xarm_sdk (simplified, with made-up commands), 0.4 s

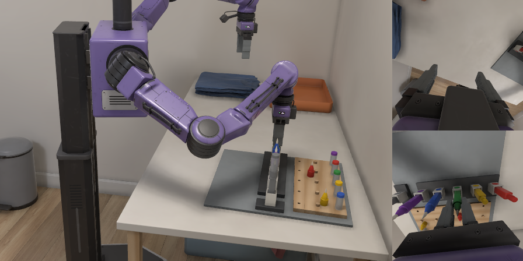R 532 -220 931, 0 -1 -100, 23 97 -1, 21. L 501 241 1102, 0 0 -100, 0 -100 0, 94. Base. Camera 116 -1522 1506, 11 92 -38, 99 -11 4
right.set_servo_cartesian([532.5, -220.0, 930.8, -179.7, 0.3, 166.9])
right.set_gripper_position(191)
left.set_servo_cartesian([501.4, 241.0, 1102.1, -180.0, 0.0, 0.0])
left.set_gripper_position(850)
base.move(0.0, 0.0, 0.0)

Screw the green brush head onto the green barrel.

right.set_servo_cartesian([532.7, -219.8, 930.3, -179.6, 0.3, 217.6])
right.set_gripper_position(321)
left.set_servo_cartesian([501.4, 241.4, 1102.0, -180.0, 0.0, 0.0])
base.move(0.1, 0.0, 0.0)
